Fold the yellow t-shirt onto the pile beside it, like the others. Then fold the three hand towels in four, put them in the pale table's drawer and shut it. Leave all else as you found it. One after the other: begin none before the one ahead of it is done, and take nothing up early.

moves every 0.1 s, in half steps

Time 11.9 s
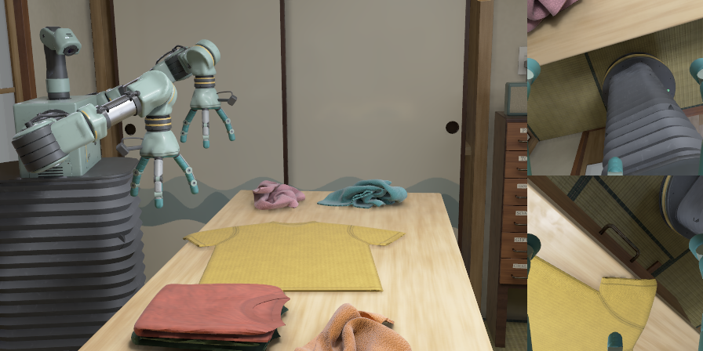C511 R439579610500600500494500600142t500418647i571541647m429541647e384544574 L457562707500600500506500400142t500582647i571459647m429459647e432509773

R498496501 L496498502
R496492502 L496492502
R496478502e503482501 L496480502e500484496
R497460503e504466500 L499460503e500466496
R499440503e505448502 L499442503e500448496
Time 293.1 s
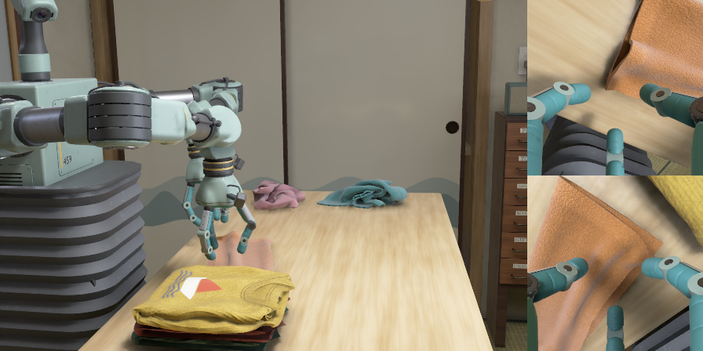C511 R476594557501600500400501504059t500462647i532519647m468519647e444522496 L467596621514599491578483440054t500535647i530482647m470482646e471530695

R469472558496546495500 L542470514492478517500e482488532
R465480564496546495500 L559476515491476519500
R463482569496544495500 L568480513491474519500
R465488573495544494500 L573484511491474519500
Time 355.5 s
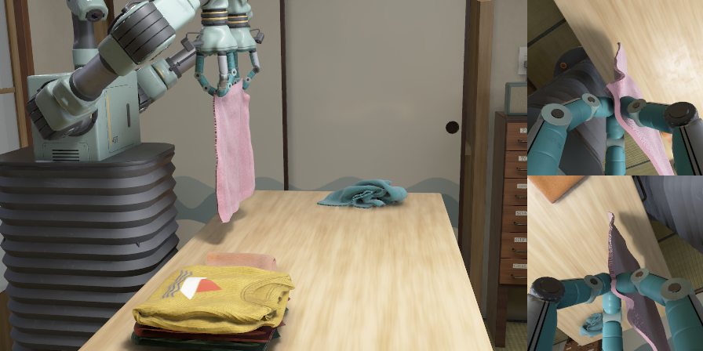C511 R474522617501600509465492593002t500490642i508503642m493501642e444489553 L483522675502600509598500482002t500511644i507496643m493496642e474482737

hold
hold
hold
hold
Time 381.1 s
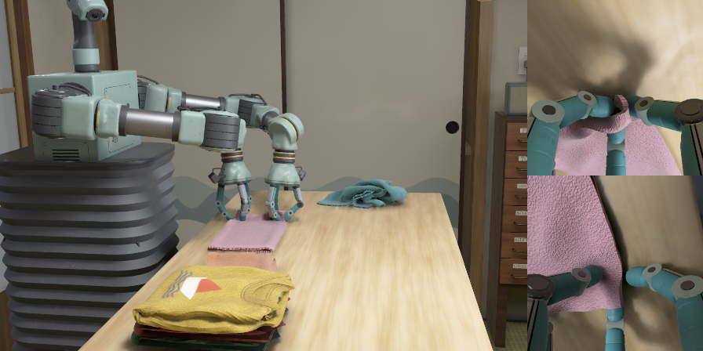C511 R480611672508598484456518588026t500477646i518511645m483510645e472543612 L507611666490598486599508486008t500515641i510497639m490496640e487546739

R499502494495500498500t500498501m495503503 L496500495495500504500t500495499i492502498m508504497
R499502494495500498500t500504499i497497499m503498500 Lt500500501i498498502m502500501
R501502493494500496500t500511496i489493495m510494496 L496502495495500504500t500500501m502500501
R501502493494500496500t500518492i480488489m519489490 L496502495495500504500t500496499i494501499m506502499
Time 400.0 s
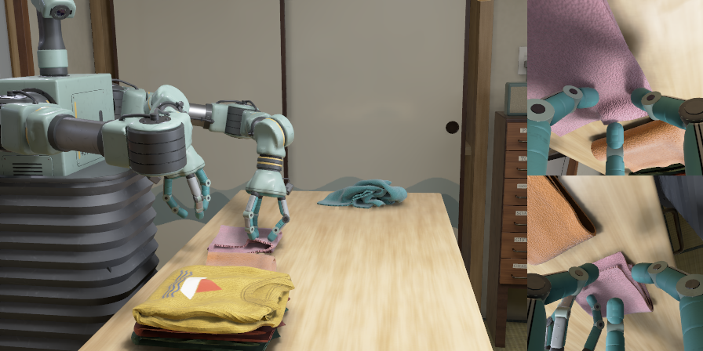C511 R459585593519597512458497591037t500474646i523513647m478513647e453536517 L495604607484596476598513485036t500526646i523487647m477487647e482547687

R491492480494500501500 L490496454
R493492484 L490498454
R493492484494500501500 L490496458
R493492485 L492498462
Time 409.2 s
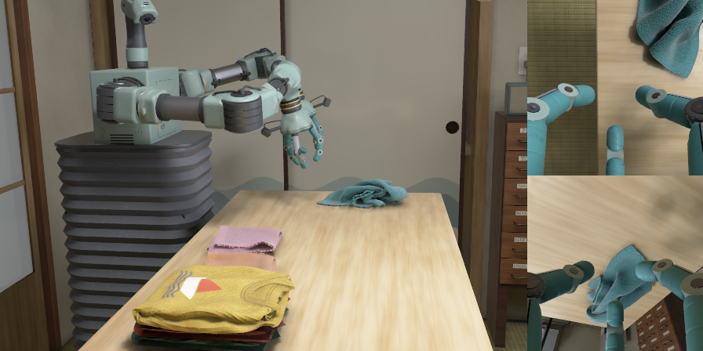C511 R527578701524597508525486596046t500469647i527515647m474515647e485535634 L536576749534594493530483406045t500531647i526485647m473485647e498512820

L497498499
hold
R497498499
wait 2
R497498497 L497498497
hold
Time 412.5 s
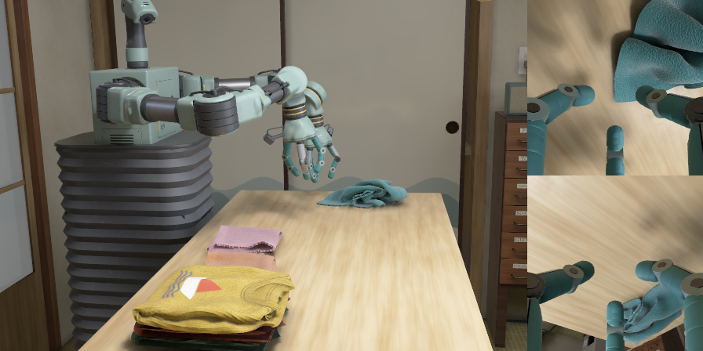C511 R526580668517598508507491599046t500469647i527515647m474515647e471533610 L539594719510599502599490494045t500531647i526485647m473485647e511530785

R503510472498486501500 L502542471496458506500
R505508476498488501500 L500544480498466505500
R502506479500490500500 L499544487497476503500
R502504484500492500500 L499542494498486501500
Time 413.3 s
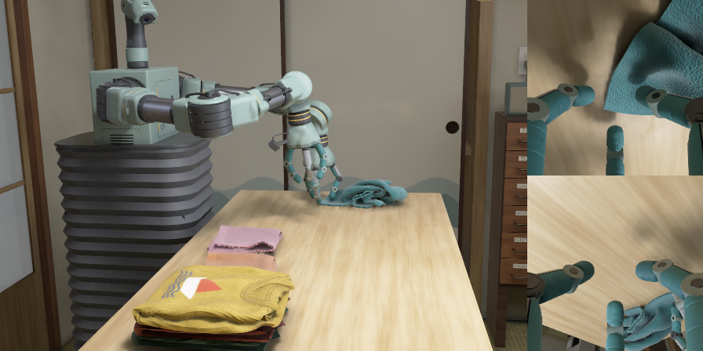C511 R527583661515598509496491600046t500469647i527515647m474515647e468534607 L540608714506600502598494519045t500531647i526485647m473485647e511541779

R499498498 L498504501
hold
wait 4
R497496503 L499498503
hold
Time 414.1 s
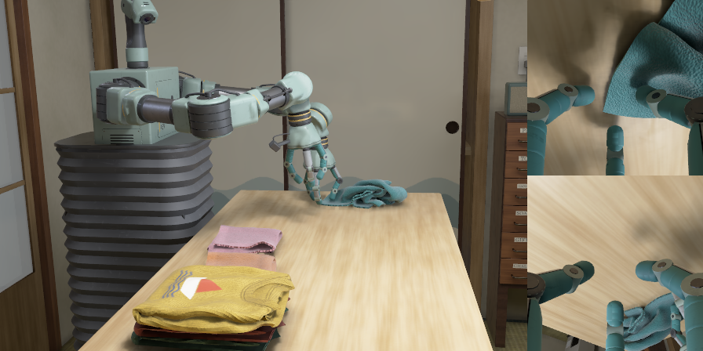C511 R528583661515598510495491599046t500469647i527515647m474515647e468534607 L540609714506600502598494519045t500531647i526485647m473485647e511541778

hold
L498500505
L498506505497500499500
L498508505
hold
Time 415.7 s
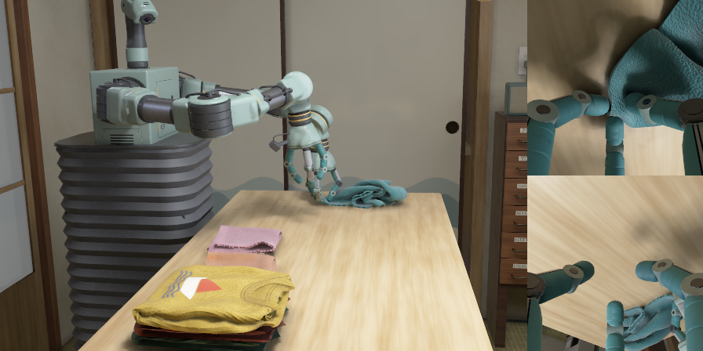C511 R528583661515598510495491599046t500469647i527515647m474515647e468534607 L540611714506600501598493519008t500515641i509495639m492495639e511543779

L503498503t500486494i484509491m516510491
L503500503501500497500t500490497i491506497m510506496
L503502503t500492498i494504498m507505497
L503504501500500496500t500490496i492505496m510506495
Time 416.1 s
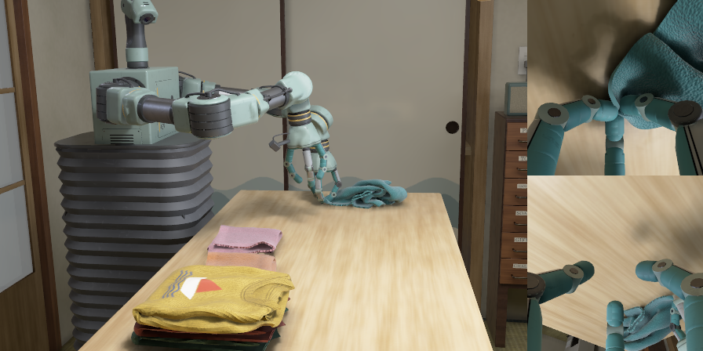C511 R528583661515598510495491599046t500469647i527515647m474515647e468534607 L541611715508600502598492519001t500514643i505497639m494496639e511543779

L503504501t500490497i493504499m508505498
L503502503500500496500t500491497i495503500m506504499
Lt500495499i500500503m500501502
L504504505501500497500t500498501i507497505m494498504
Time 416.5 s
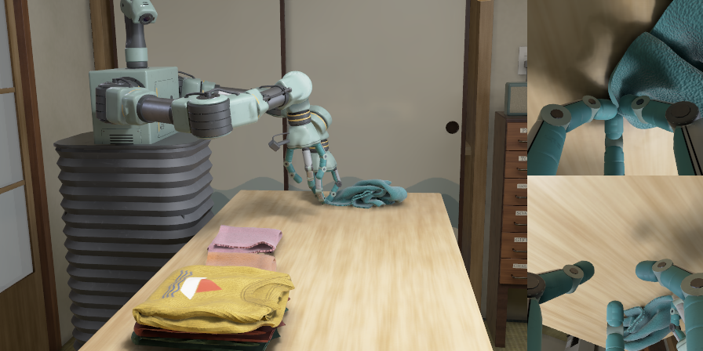C511 R527583661515598510495491599046t500469647i527515647m474515647e468534607 L542611714510599501598490519003t500513645i506496642m494495643e511543779

L504502505500500496500t500495499i504499502m498500501
Lt500490496i495504497m506505496
L502502504501500497500t500483491i484510489m515511489
Lt500480488i480513484m520514484
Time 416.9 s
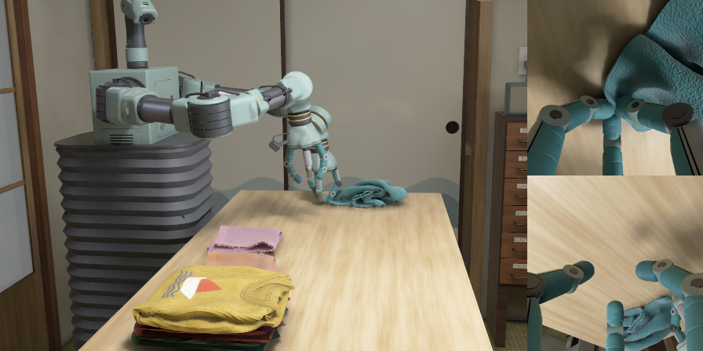C511 R528583661515598510495491599046t500469647i527515647m474515647e468534608 L543611715512599502597488519002t500510645i506494643m494493643e511542779

Lt500480488
hold
L497500503
Li482514485
L497502503
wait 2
L496496502
L495494504
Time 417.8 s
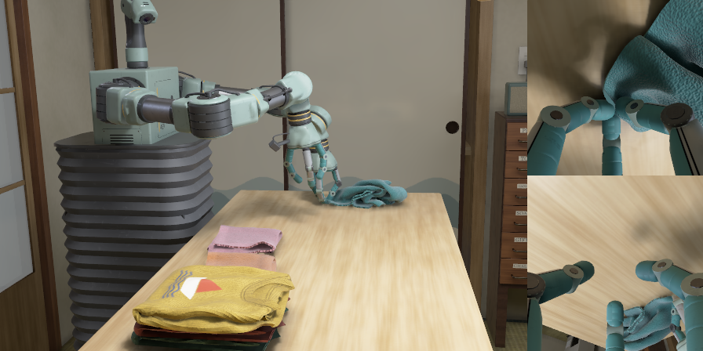C511 R528583661515598510495491599046t500469647i527515647m474515647e468534607 L543611715512599502597488519002t500509644i505494643m494492643e511542779

L493488503
L491482504
L490474502
L488472503
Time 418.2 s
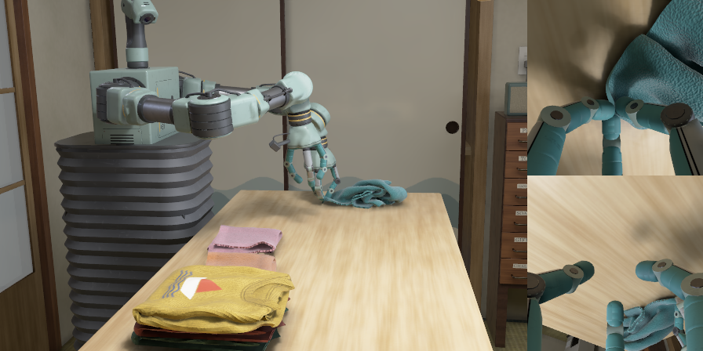C511 R528583661515598510495491599046t500469647i527515647m474515647e468534607 L542609715512599502597488519002t500509644i505494643m494492643e511541780

L486472504
L485474505
L482474504
L480476505
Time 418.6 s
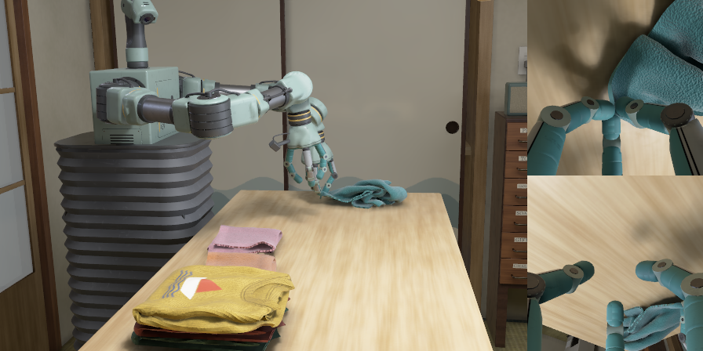C511 R528583661515598510495491599046t500469647i527515647m474515647e468534607 L539604715512599502597488519002t500509644i505494643m494492643e511538781

L478476505
L476478506
L478478505
L478480505
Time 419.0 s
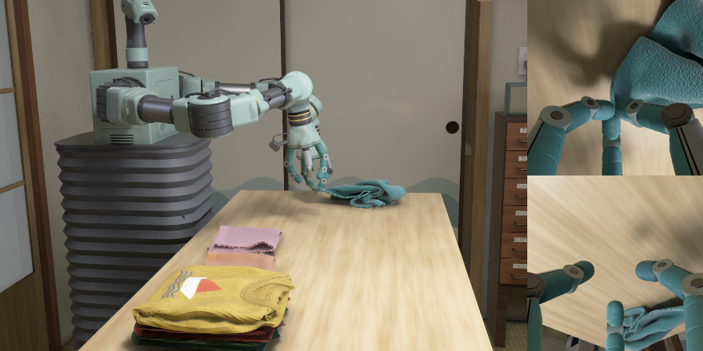C511 R528583661515598510495491599046t500469647i527515647m474515647e468534607 L536601716512599502597488519002t500509644i505494643m494492643e511536783

L482482504
L486486504
L492490501
hold
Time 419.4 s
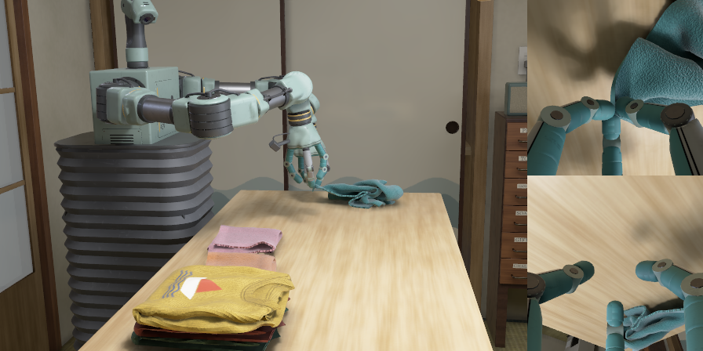C511 R528583661515598510495491599046t500469647i527515647m474515647e468534607 L534599716512599502597488519002t500509644i505494643m494492643e511535784

hold
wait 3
L496492502
L495484502500502500500
L492474501500504500500
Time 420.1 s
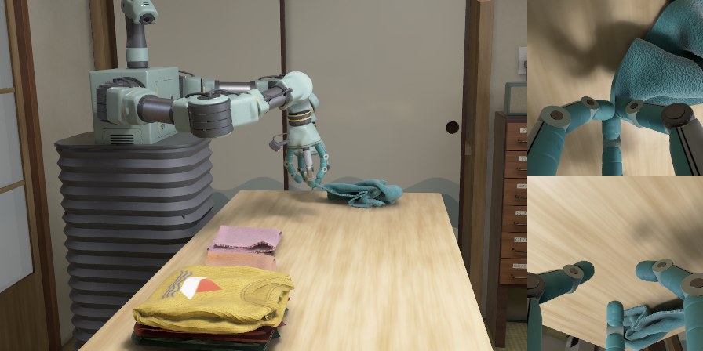C511 R528583661515598510495491599046t500469647i527515647m474515647e468534607 L534598716512599502597488519002t500509644i505494643m494492643e511534784

L490464502498506501500
L487456501498508501500
L486448502498510501500
L484442503501510502500
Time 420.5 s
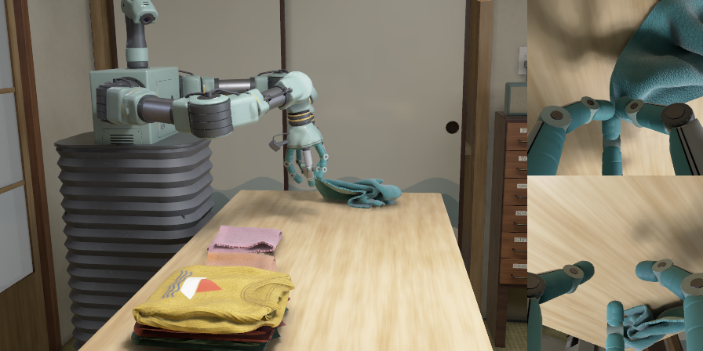C511 R528583661515598510495491599046t500469647i527515647m474515647e468534607 L532591716512599501598488514002t500509644i505494643m494492643e511530785

L482440504501510502500
L482438504499510503500
L481440502499512503500
L481438502498512501500
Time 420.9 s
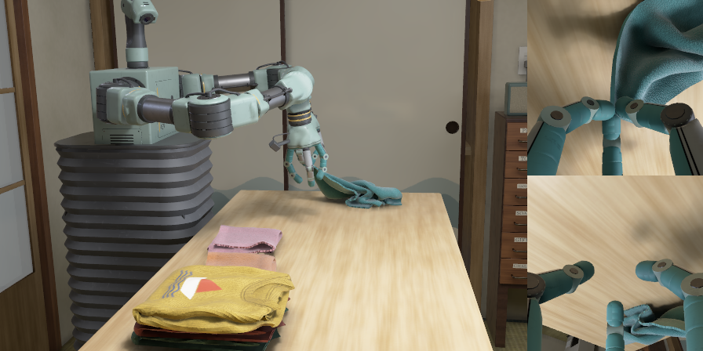C511 R528583661515598510495491599046t500469647i527515647m474515647e468534607 L529581717510599500599490508002t500509644i505494643m494492643e511524786

L479440503500514500500
L479440503500514500500
L477442504500516500500
L477442504498516501500
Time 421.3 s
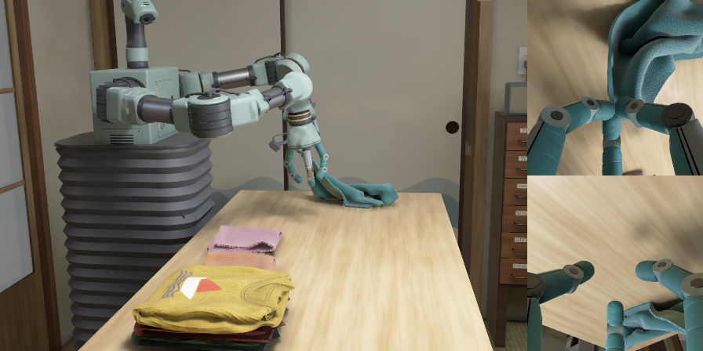C511 R528583661515598510495491599046t500469647i527515647m474515647e468534607 L526572717511599499599489500002t500509644i505494643m494492643e510517787

L477440504498516501500
L478440505500516500500
L477440504500516500500
L476442504500516500500
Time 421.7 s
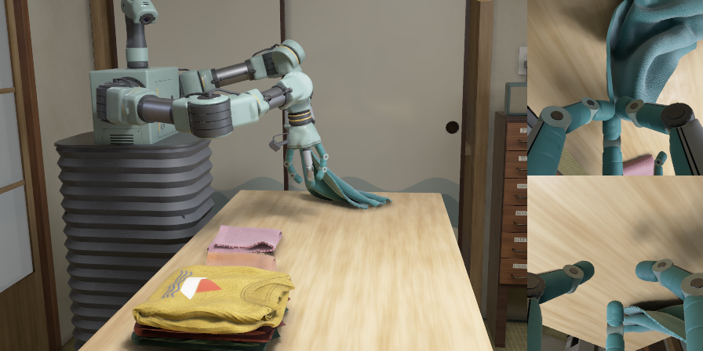C511 R528583661515598510495491599046t500469647i527515647m474515647e468534607 L523562717510599497599489491002t500509644i505494643m494493643e509510788

L476444504498514501500
L478448505500512500500
L482454504500512500500
L486464502500510500500m520515484
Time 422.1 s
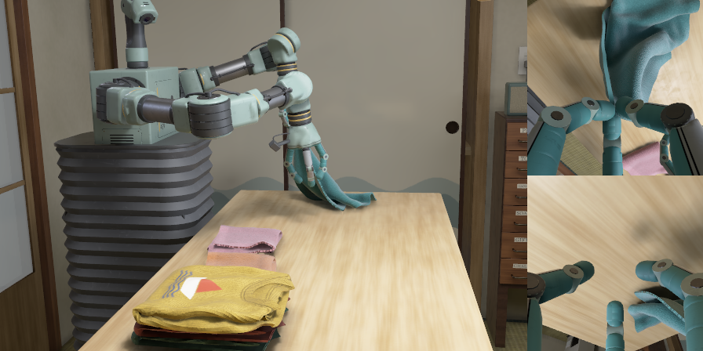C511 R528583661515598510495491599046t500469647i527515647m474515647e468534607 L520554718510599497598489484002t500509644i505494643m494493643e507505789

L490474502
L493484503
L496490502500502500500
L496496502
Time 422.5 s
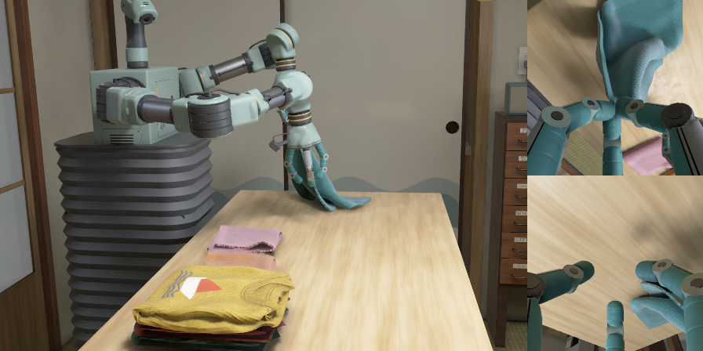C511 R528583661515598510495491599046t500469647i527515647m474515647e468534607 L519552718510599496598490481002t500509645i505494643m494493643e506503790

hold
hold
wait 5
R500498504500496500500t500502500i499499500m501499500
R502498505500490500500t500503499i496498498m505497498
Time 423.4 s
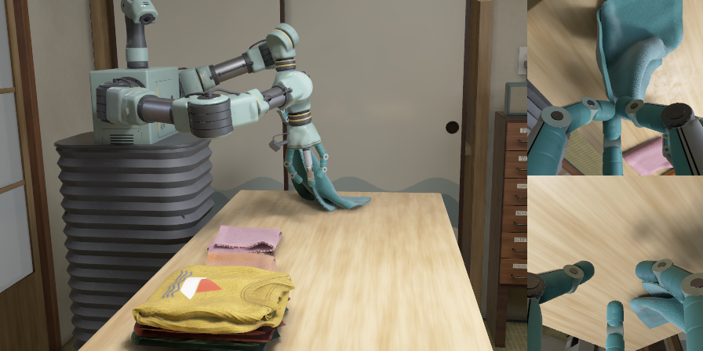C511 R528583661515598510495491599045t500469646i526515647m474515647e468534608 L519552718510599496598490481002t500509645i505494643m494493643e506503789

R507500510498482501500t500502500i499499500m501499500
R510502513498476501500
R514504520498468501500
R517504523498464501500
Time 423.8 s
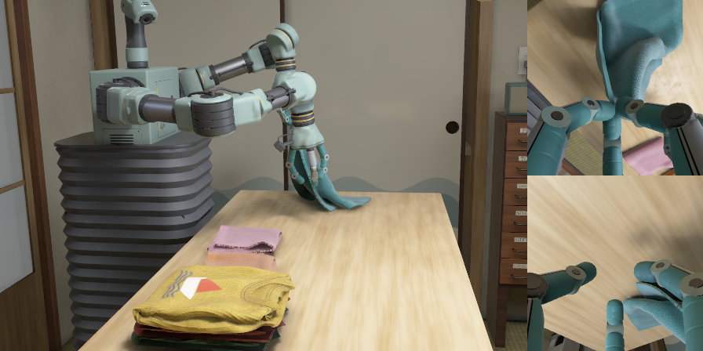C511 R529584663513599511483492598042t500471646i525514647m475514647e470534610 L519552718510599496598490481002t500509645i505494643m494493643e506503789

R520504524498458501500
R521504523498456501500
R521506523498456501500
R522504525498456501500
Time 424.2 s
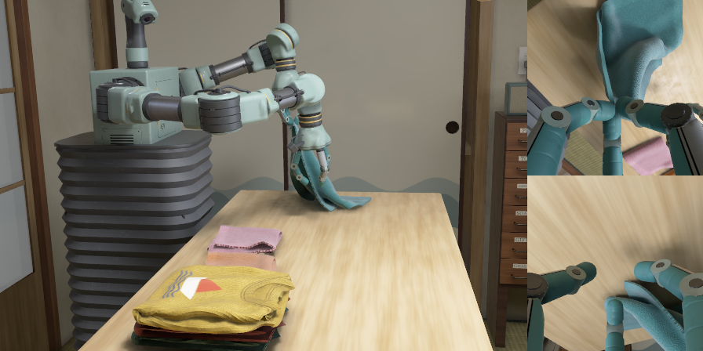C511 R533585667509599513460492591042t500471646i526514647m475514647e474533614 L519552718510599496598490481002t500509645i505494643m494493643e506503789

R520506526498456501500
R519506529498454501500
R518508529498454501500
R518510529498454501500
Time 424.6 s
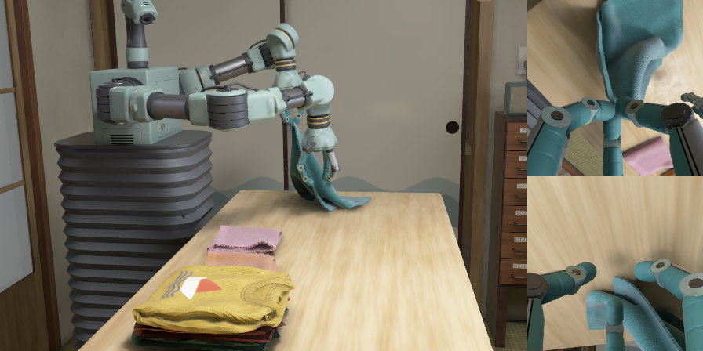C511 R537587671505599514438493578042t500471646i526514647m475514647e478531620 L519552718510599496598490481002t500509645i505494643m494493643e506503789

R516512530500454500500
R514514531500456500500
R511516534500456500500
R512520536499456498500
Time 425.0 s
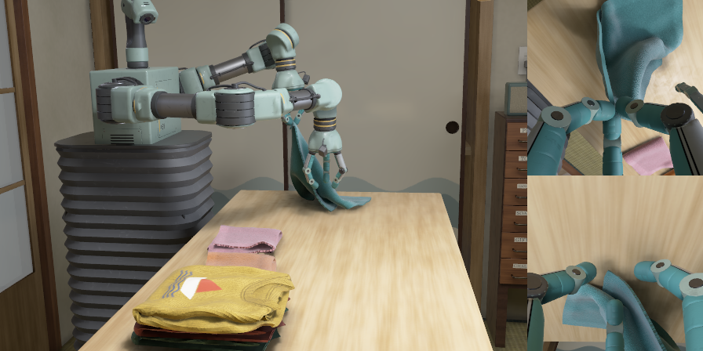C511 R539589676501599514420492559042t500471646i526514647m475514647e482531626 L519552718510599496598490481002t500509645i505494643m494493643e506503789

R511524539499454498500
R511530539499454498500
R509530540500456500500
R510530537500458500500
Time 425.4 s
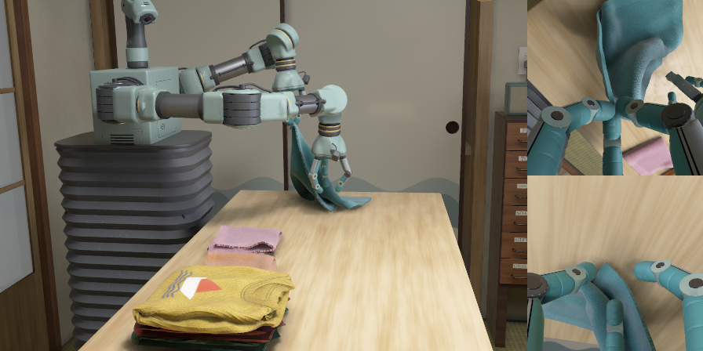C511 R542594682498599514407493537042t500471646i526514647m475514647e485533634 L519552718510599496598490481002t500509645i505494643m494493643e506503789

R508526536500462500500
R507522530500468500500
R504516523500476500500
R502510514500482500500
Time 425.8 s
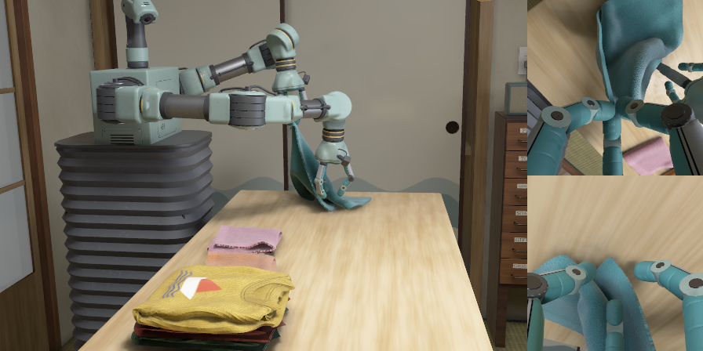C511 R543598688495599513402492518042t500471646i526514647m475514647e488534641 L519552718510599496598490481002t500509645i505494643m494493643e506503789

R500504509
hold
hold
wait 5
R496500500499500498500t500499500i500501500m499501500
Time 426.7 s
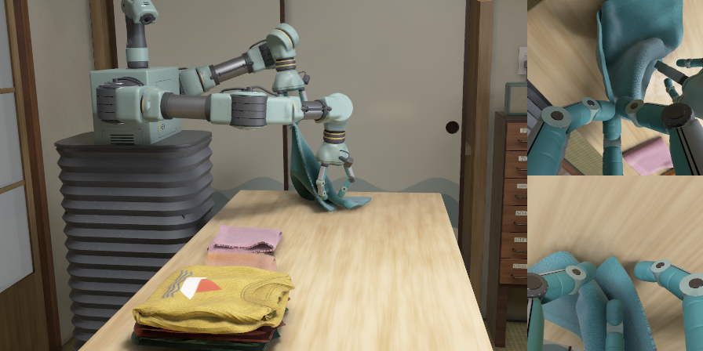C511 R544599689494599513401492513042t500471646i526514647m475514647e488535642 L519552718510599496598490481002t500509645i505494643m494493643e506503789

R493504503 L497500499
R491510509496500495500 L498504501
R490516511494500496500 L498506501
R489518514493500494500 L498508501
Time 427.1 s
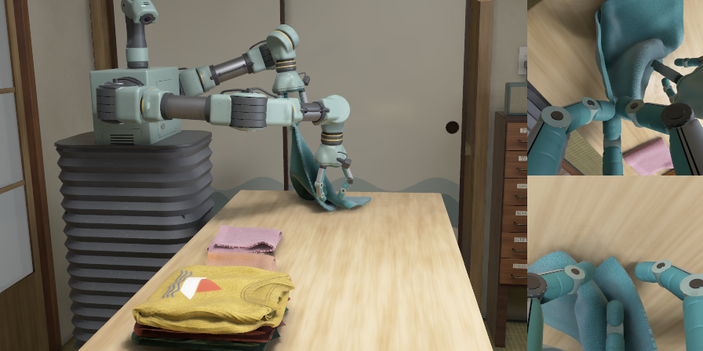C511 R543601690496599510401495513044t500470646i525515647m474515647e488535642 L519553718510599496598490481002t500509645i505494643m494493643e507503790

R491520513494500496500 L498508501
R492520512494500496500 L497508499
R493522510 L496510500
R494522507497502497500 L496510500
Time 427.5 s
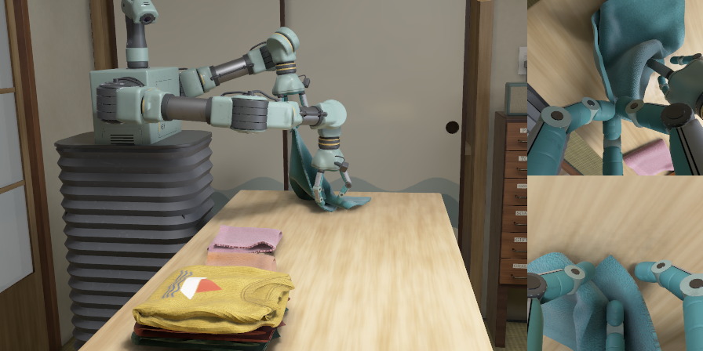C511 R542605692498600507401497513044t500470646i525515647m474515647e488537644 L519555718510599496598490481002t500509645i505494643m494493643e507504790

R495522504497502499500 L496512500
R497518503497502499500 L497508499
R497514503 L497506499
hold
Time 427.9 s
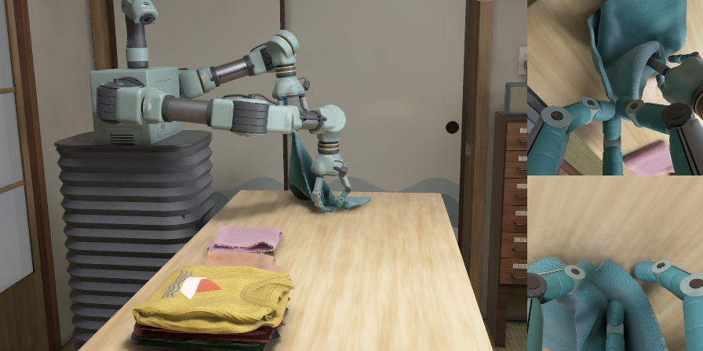C511 R542609692498600506401497514044t500470646i525515647m474515647e488539645 L519557718510599496598490481002t500509645i505494643m494493643e507506790

L498500501
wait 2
L497498499
R497500497
R496504495500502500500
R495506494
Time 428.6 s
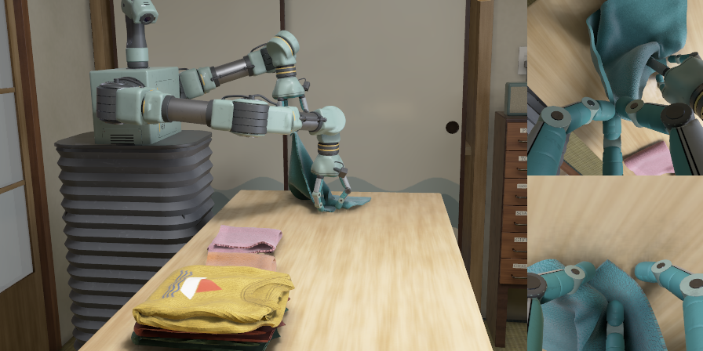C511 R542609692498600506401497515044t500470646i525515647m474515647e488540645 L519557718510599496598490481002t500509645i505494643m494493643e507506790

R496502495
hold
hold
R496498500
R496500500
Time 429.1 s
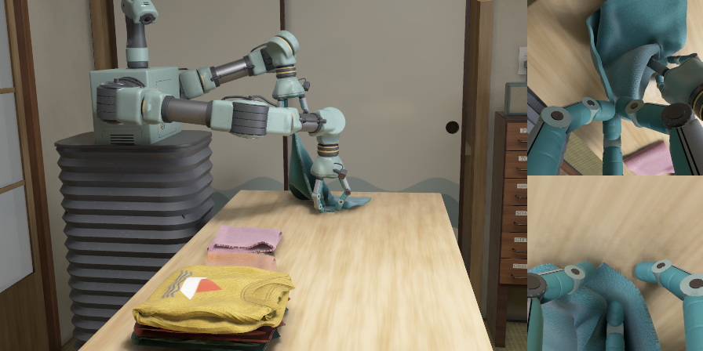C511 R542610692498600506401497515044t500470646i525515647m474515647e488540644 L519557718510599496598490481002t500509645i505494643m494493643e507506790

Rt500502500i497498499m503498499
R496502502t500505498i493495497m508495497
Rt500512496i485491494m515491494
Rt500517493i479488490m522488489
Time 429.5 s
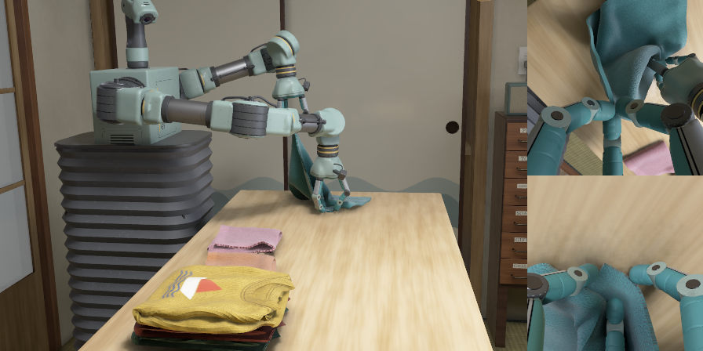C511 R541611692498600506401497515029t500476645i518511644m481511644e488541644 L519557718510599496598490481002t500509645i505494643m494493643e507506790

R496498502503500501500t500519492i478487487m523487487
R496498502t500513495i485492492m515491492
R496498502t500506499i490496496m510496496
R496500502t500501502i493499499m507499499
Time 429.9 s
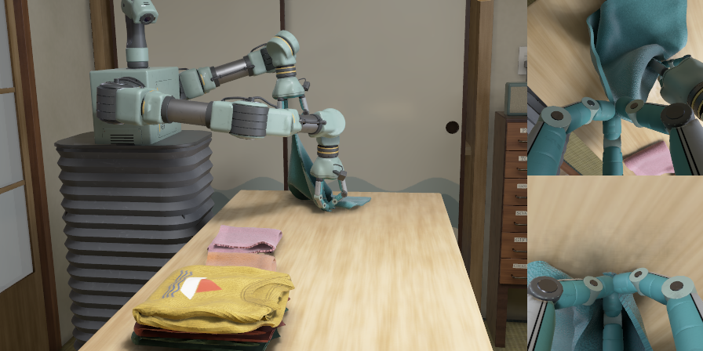C511 R541611692498600507401496515000t500492639i507501639m493501639e488541644 L519557718510599496598490481002t500509645i505494643m494493643e507506790

R496500502503500501500
Rt500501502i494500500m506500500
R496498502503500501500t500501502i496500501m504500501
R496498502503500501500t500500502i498501501m502501501
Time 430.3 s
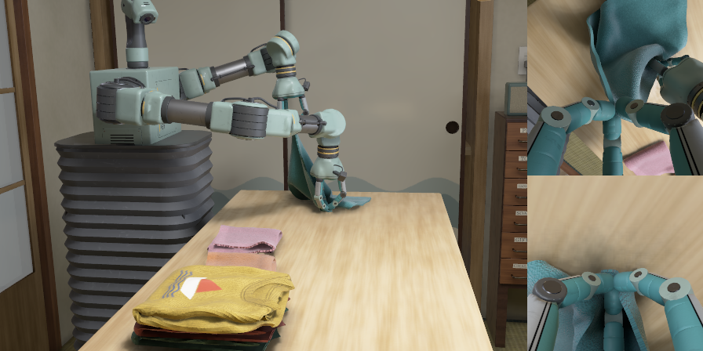C511 R541611693497600508401496515001t500491643i508502642m492502643e488541644 L519557718510599496598490481002t500509645i505494643m494493643e507506790

R496500502503500501500t500499501i498501500m502501500
R496502502505500502500t500497501i501503501m499502501
R496500502t500500503i501502503m500502503
Rt500499503
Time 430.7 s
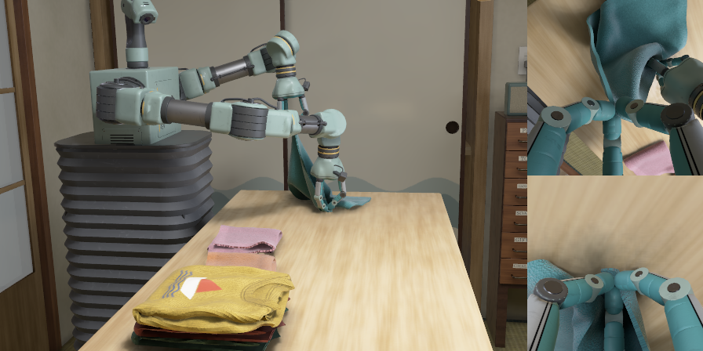C511 R541611693496599511401495515003t500491644i509503644m491504645e488542644 L519557718510599496598490481002t500509645i505494643m494493643e507506790

Rt500500503i500502503m501500502
Rt500503501i498501502m503499501
Rm504498501
Rt500504500i496500501m505498500
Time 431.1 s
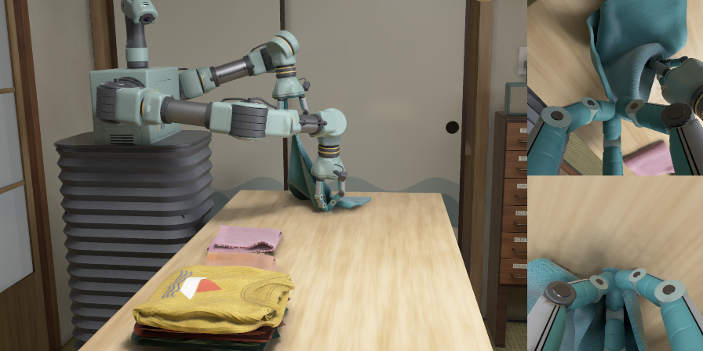C511 R541610693496599511401495515000t500493647i508503646m492504648e488541643 L519557718510599496598490481002t500509645i505494643m494493643e507506790

R494502501t500505500i496499500m506497499
Rt500505500i495499500m508496498
R496502500t500502499i497500499m505498497
Rt500512493i485493491m517491489
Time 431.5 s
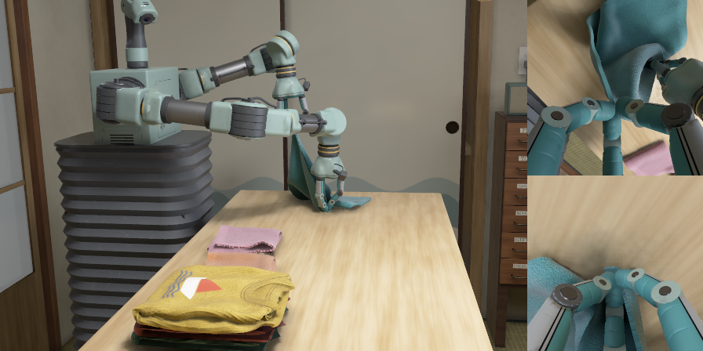C511 R541610693496599511401495515000t500494648i508503648m492504649e488541643 L519557718510599496598490481002t500509645i505494643m494493643e507506790

R496502500t500521487i474487482m528484479
Rt500526483i468484475m534481472
Rt500525483m533481472
R496500502i469484474
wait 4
R496496502
R496492502
R496488502
